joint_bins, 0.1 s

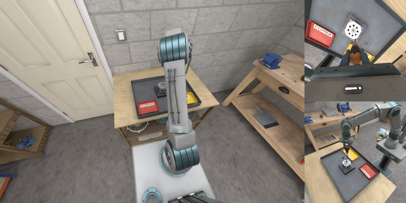R joints -2 37 -26 80 17 67 115, 622 -145 260, 0 1 -100, 62 -78 -1, 31. Torso joints 552. Base. Camera -4 135 756, 60 -13 -79, -21 -98 0

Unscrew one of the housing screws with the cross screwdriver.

128 128 128 128 128 128 128 0 128 128 128 128
